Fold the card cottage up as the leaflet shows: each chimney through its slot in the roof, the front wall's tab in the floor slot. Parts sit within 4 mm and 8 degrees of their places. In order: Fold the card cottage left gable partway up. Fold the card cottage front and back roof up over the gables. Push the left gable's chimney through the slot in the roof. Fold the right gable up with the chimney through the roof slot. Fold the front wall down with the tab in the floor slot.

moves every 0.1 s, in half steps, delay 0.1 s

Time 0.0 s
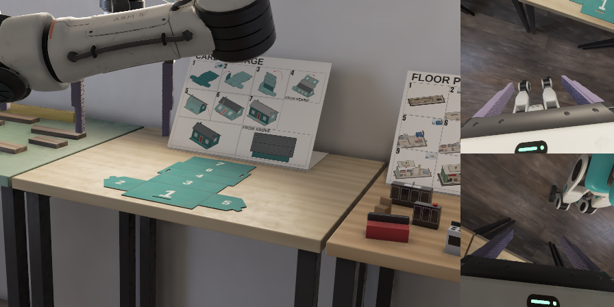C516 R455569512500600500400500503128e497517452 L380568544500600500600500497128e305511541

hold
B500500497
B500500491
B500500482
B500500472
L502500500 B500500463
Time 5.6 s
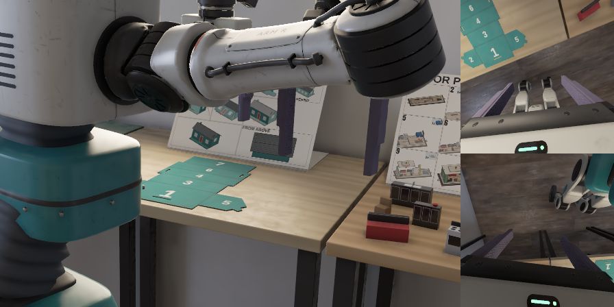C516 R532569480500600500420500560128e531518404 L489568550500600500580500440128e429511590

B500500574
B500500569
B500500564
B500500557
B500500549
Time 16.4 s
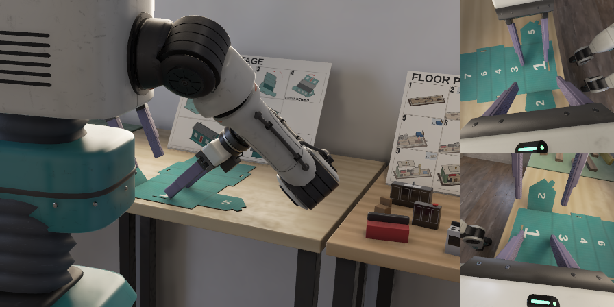C516 R471625606435570530543500590070e531586513 L453612613539590483459500409104e364559585

L481490480496452482500
L477488478498446480480
L475492479497446478500
L475498477499446478500
L475504479503446477500
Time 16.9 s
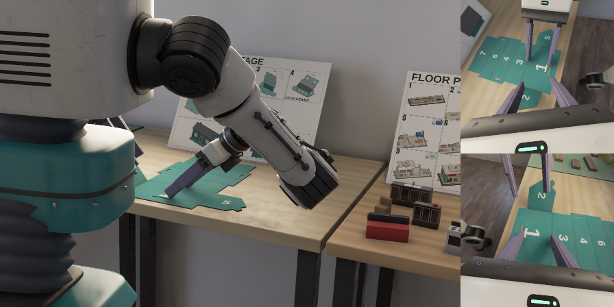C516 R471625606436570530543500590070e531586513 L448610608557582503503502400070e341567577

L473510479507448476500
L471514480509448476500
L474516483511448475500
L478520493513448475500
L480522504515448476500
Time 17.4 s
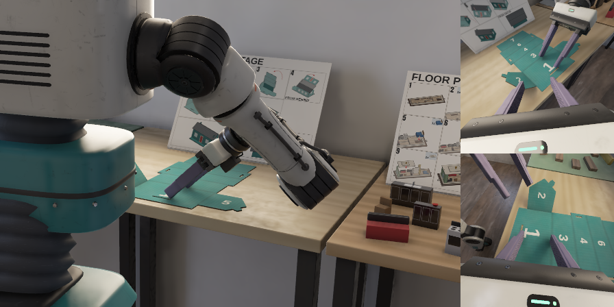C516 R471625606436570530543500590070e531586513 L440612602563566540552502415070e325578559

L485526516522448479500
L489528525524448480500
L493528534523450483500
L504528546520460488500
L520524563511478494500e566530494
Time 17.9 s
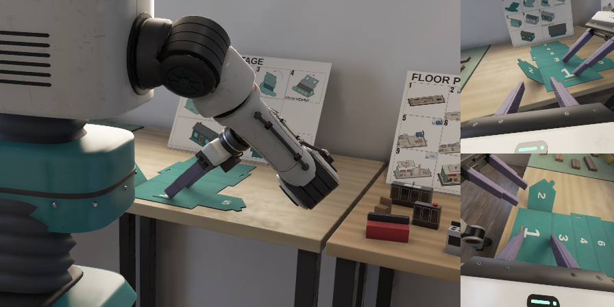C516 R471625606436570530543500590070e531586513 L436619607546543578586500449070e334600533

L530518571e550508534
L528512562e537500539
L523510542500500502476e529500529
L525508519
L527508502500502500460
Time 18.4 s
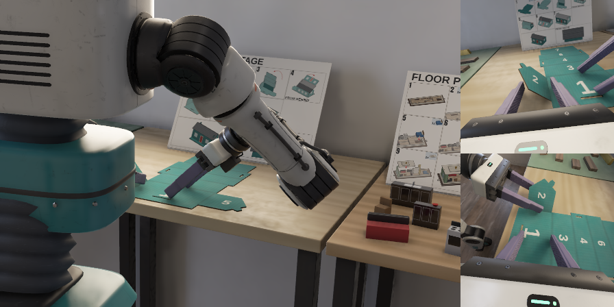C516 R471625606436570530543500590070e531586513 L443623622539537584591500458070e347604536

L525510493500500500460
L521508491500500500460
L517508492498500500460
L513508493498500500476
R500510498
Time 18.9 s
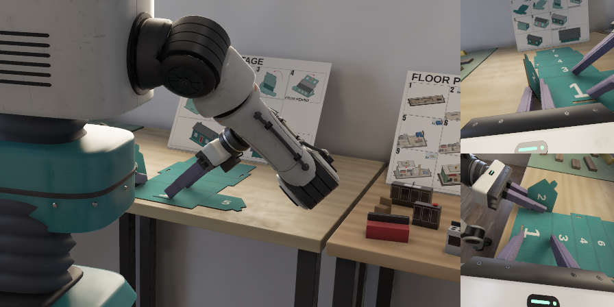C516 R471625606436570530543500590070e531586513 L449624620540537584590499457004e353606536

hold
hold
R515484501500500498460
R532462507500502498460
R556452525500508502460
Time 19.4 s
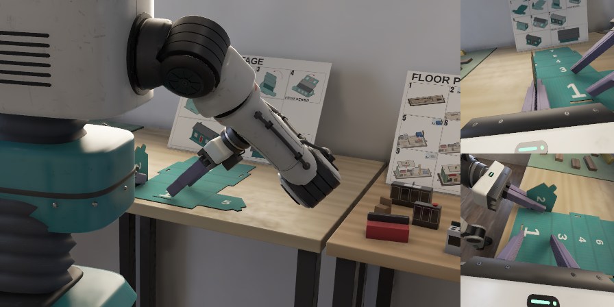C516 R473622606436571530543500590068e532586513 L450624620540537584590500457002e353606536

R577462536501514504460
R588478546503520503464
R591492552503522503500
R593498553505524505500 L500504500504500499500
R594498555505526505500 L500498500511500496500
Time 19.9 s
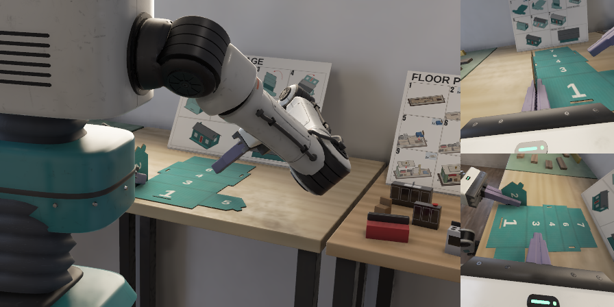C516 R496615618440568542557500582000e536580515 L450624620540536584590500457002e353606536

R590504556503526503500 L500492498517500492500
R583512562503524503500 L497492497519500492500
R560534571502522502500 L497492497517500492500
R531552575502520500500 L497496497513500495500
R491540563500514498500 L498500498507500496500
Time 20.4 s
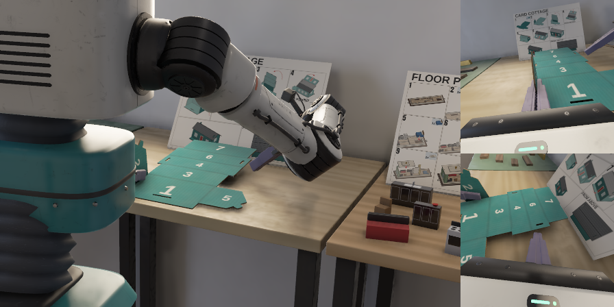C516 R517620635447564556573501568000e534577523 L450621620542522588590500457002e352607531

R463516545500508498500
R458502532502506498500
R464498524502506498500 L500502500498500502500
R479492515 L500506502493500504500
R488482503500500500500 L501510504489498504500
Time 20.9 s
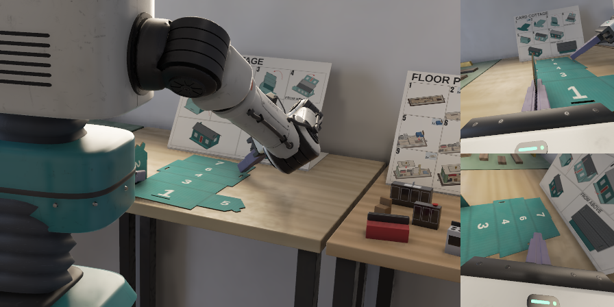C516 R509623645452564560578500563000e526576531 L449622620542521588590500457002e352607529

R492460493500498500500 L501512504485498507500
R492442483500496500500e527490484 L502512502483500508500
R487426470500490500500e535484480 L500518502483500508500
R481418459500482500500 L500522500485500507500
R476422448500478502500 L500524500489502506500
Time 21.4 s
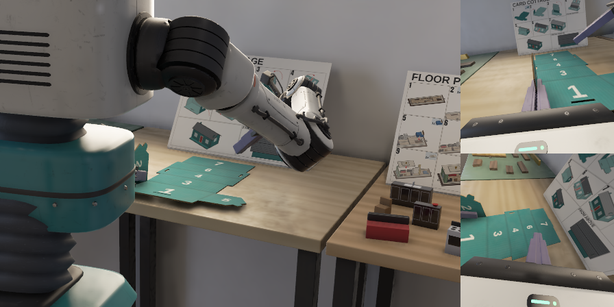C516 R506608640449565557574499567000e531574528 L450622621540533586591499458002e354606533

R472430438498474502500
R471442431498470500500
R470452427498470500500 L500526498491500504500
R472472428498472502500
R473488434500472502500
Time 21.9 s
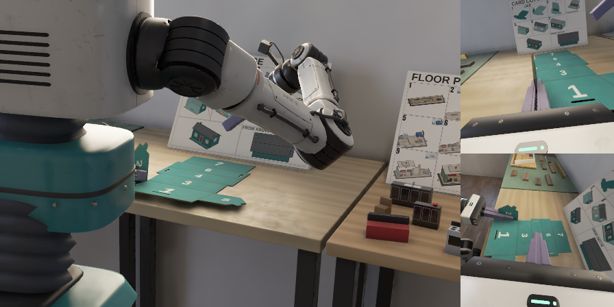C516 R498591622437565543556499583000e538571522 L450622621540533585590500457002e354606534

R478510445498476502500
R485526460498482500500
R490536472
R491536477
R491530479
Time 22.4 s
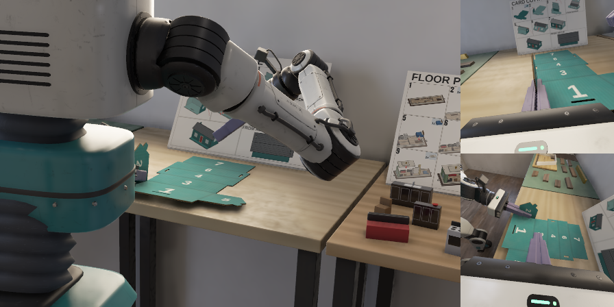C516 R493596609431565533543500590000e540574516 L450622621540533585590500457002e354606534

R489522478
R489520476
R489520478
R492524481
R493526487
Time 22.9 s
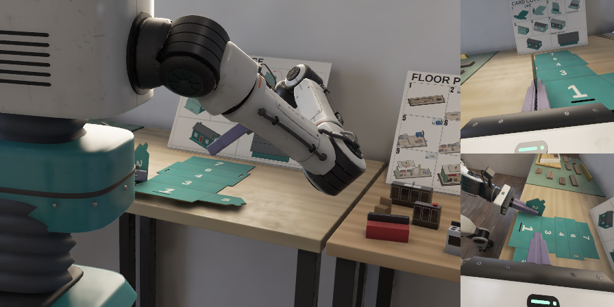C516 R490601603431565533543500590000e541578509 L450622621540533585591500457002e354606534

R496518493
R500508498
hold
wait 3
R501502504
hold
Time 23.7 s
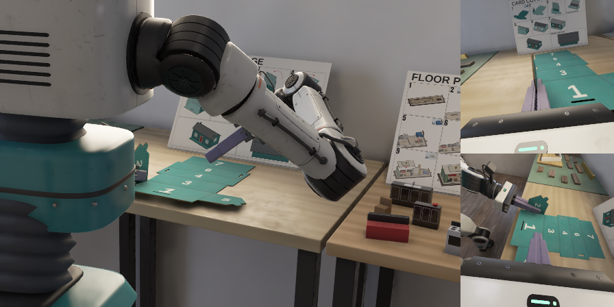C516 R489605601431565533543500590000e541580506 L450622621540533585591500457002e354606534

hold
hold
R483528506498500498540 L500522498
R463554508497500495540e486512509 L500520498491500504514
R444566514496500491540
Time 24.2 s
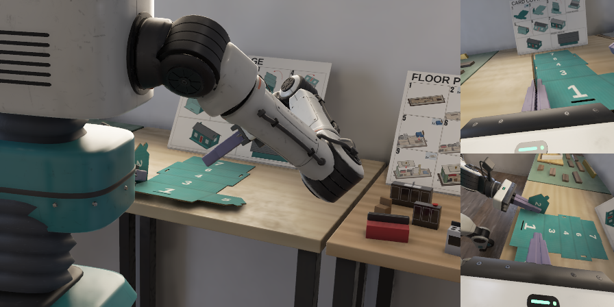C516 R486609602432566532543500590000e540580507 L450622621540534585591500458002e354606534

R433566521496500491540 L500518498
R439560519497500495540
R454546514499500496540
R477532507499502496528 L500502500
R495524503 L500504500
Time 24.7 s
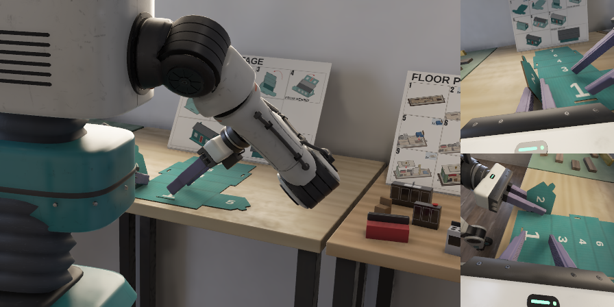C516 R471624606436571530542500591069e532586513 L450624620540537584591500458016e354606535

R500514500
R500510500500500500500
hold
hold
L505506497498496500492
L509506494500494500492
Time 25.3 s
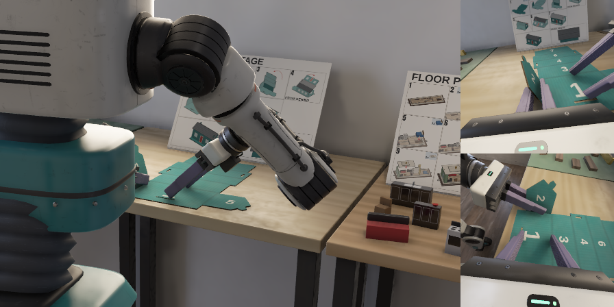C516 R471625606436570530543500590070e531586513 L450624620540537584591500457016e354606535

L507506494500496500484
L502508498
L500508500
L500508500498500502500
hold
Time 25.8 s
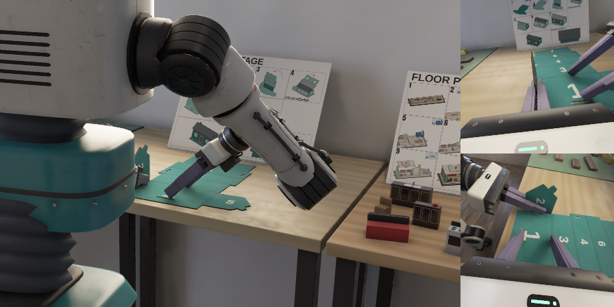C516 R471625606436570530543500590070e531586513 L451624619538536585592499460002e357607533

hold
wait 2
R517488502500498498460
R537468508500498498460
R560454522500502502460
R575458533503508503500
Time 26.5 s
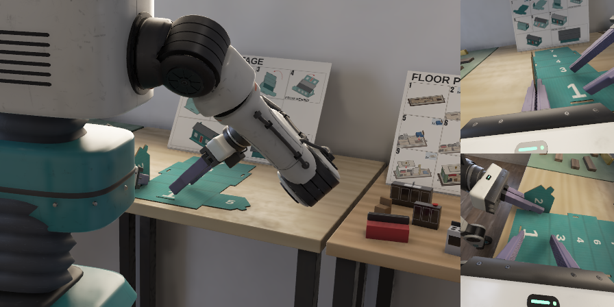C516 R475622607436571530542500591070e532585514 L451624619537536585592500460002e357607533

R583474543503514503460
R587490551503520503460
R588498555503524505500
R588500555503524505500
R588500557503524503500 L498502500504500499500e496500501
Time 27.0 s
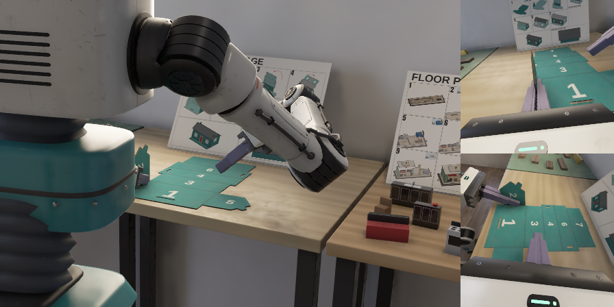C516 R498616619438567540555500584000e535579517 L451624619537536585592500460002e357607533

R584504558503524503500 L498498500511500496500e492502493
R566518561504522501500 L498492498517500492500
R544534562502520500500 L498490498519500492500
R522540553500514500500 L498492498517500494500
R510532539500510498500 L497494497515500495500
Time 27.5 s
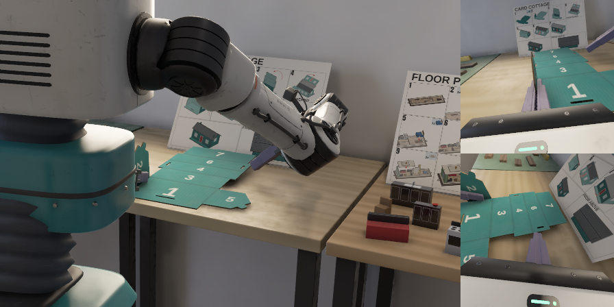C516 R517619635445564554571500571000e532575527 L451622619539526588592499460002e355607531

R505518522502506498500
R502508508 L498504500504500499500
hold
hold
hold
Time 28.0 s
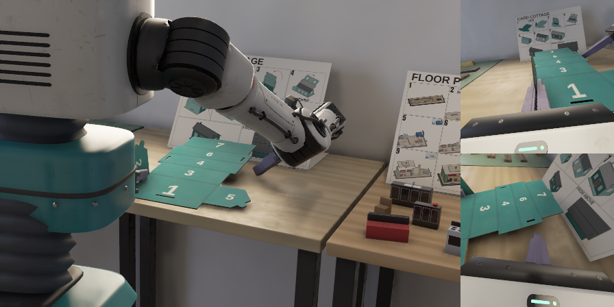C516 R519624640448564557574500568000e529573531 L451621619539520590592500460002e355608529

hold
R500500500
hold
R500500500
hold
R500500500
hold
R490500508500502500500
R472502520
R457502530500504500500
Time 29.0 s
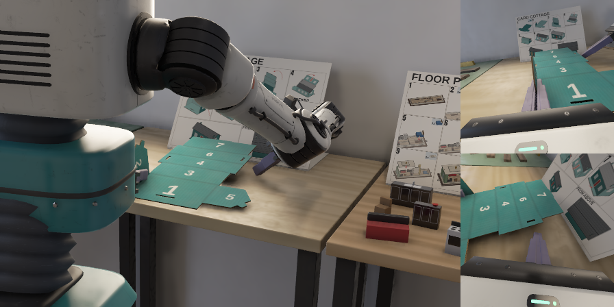C516 R518623640449564557574500567000e528574531 L451621619539520590592500460002e355608529

R455500530500506500500
R466494522 L498508502497500503500
R477490509 L502514502491502504500
R485472499 L506516501489506504500
R485452489500496500500 L506516501487506507500
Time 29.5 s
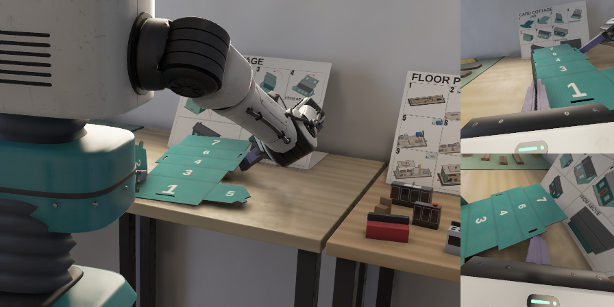C516 R510622646451564559576499565000e525574534 L450622619536525590593499463002e357608529

R483434477500492500500e531490481 L506518501487506507500
R480420463498486500500 L506516499487504507500
R477414450498480502500 L502514500491502506500
R477420440500474502500
R475432432500472500500
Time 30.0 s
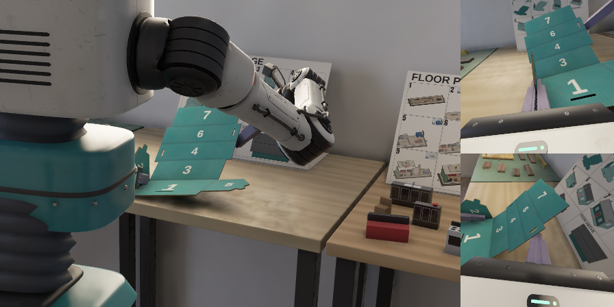C516 R505604639445565553570500572000e532572529 L451624620538536585591499460002e356607533

R474444426500472500500
R473460424500472502500 L498508500
R474478428498472502500
R479498439498474500500
R484518452500480500500
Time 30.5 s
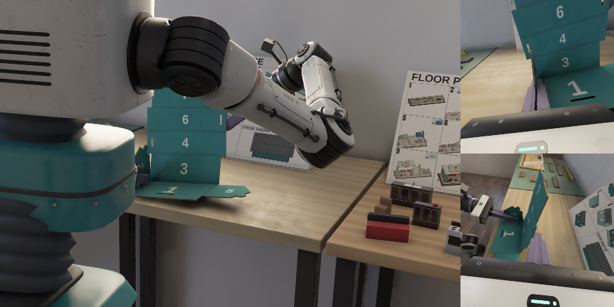C516 R498590619434564538549499587000e539571522 L451624619538536585591499459002e356607533

R486532462498486502500
R490536472
R489534478
R489528478
R489524476
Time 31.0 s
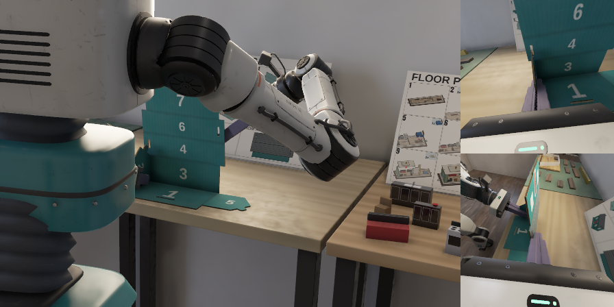C516 R494597609430564531540500592000e540575516 L451624619538536585591500459002e357607533

R488528472
R490532472
R491536477
R495532487e504506483
R499522496
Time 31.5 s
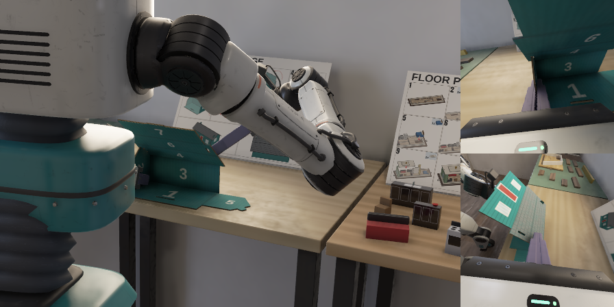C516 R491602602429563531540500592000e540579509 L451624619538536585591500459002e357607533

hold
hold
hold
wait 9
R516496497
R533476491
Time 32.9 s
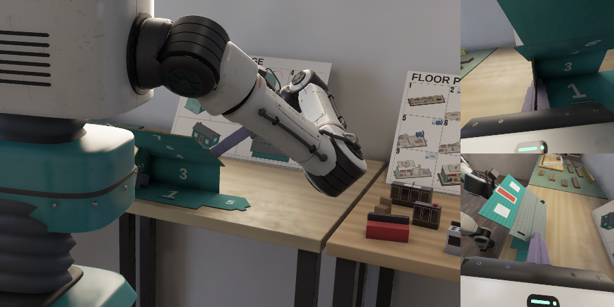C516 R491602602429563531540500592000e541579508 L451624619538536585591500460002e357607533

R560470475 L497504503495498497500
R577476461 L497500503494498491500
R584506453 L495500503490498484500
R580536452 L494498501489500478500
R562562464 L496498501491500479500
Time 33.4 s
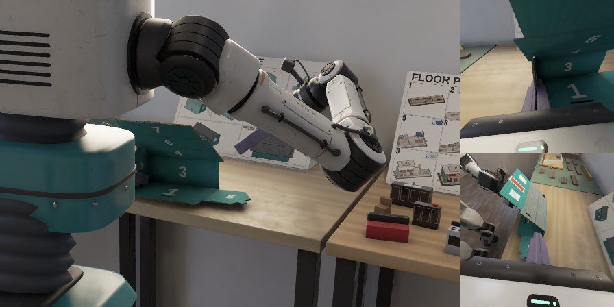C516 R507598593430564531540500592000e547574500 L451624620540537584591491460002e356607533

R540578477 L498498502494500483500
R514578491 L498498502496500489500
R491566504 L500500500499500496500
R468544513 L500500500503500503500
R455520520 L502502500504500509500
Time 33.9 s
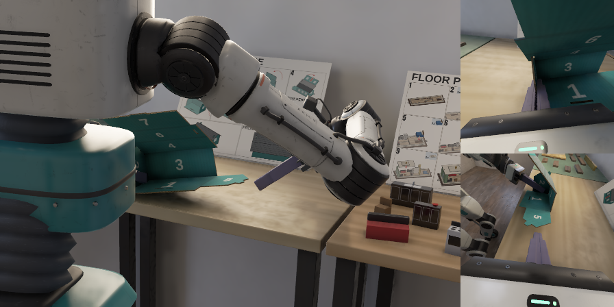C516 R515617588429564530540500592000e546578495 L450624620545536582589477461002e353607531

R449506521 L502502500505500515500e509498512
R451500519 L503502497509500521500
R451492519 L503500497509500523500
R453486520 L503502497509500521500
R455486518 L504502499505500513500
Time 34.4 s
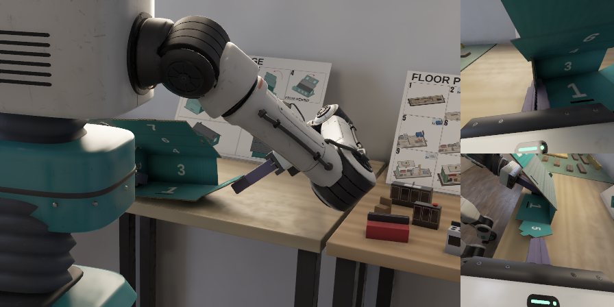C516 R503619594430564530540500592000e543581499 L451624620539537584591494460002e355607533

R455484518
R463490516
R467496515 L500502500500500500500
R474500512
R483504508
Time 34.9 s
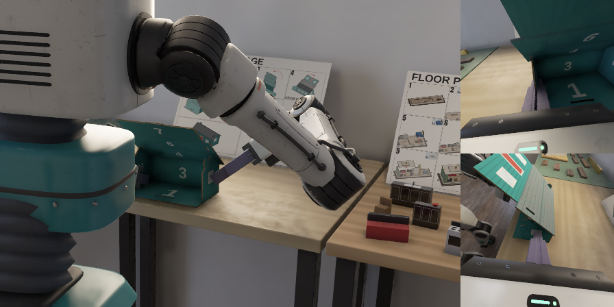C516 R492616598430564530540500592000e540583503 L451624620537537585592500460002e357607534

R491504504
hold
hold
hold
R515488493 L500500500
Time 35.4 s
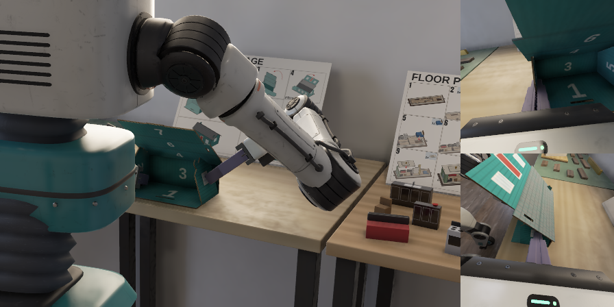C516 R489616599430564530540500592000e539583504 L451624620537537585592500460002e357607534

R532474487 L500498500
R549462479
R557450478 L500498500500500500540
R551444481 L500498500500500500540
R539440490500500500540 L500498500500500500540
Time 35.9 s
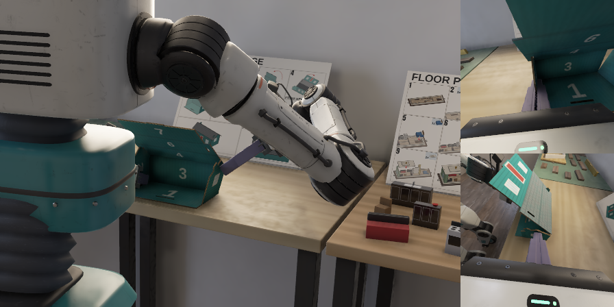C516 R499608595430564531540500592000e544579501 L451624620537538585592500460002e357607534

R526438498499500496540 L500498500500500500540
R515440505497500495540 L500500500500500500524
R507462505497500497540 Le494494518
R502488502500500498540 Le487488534
R498498502500500500540 L500500498e485486534
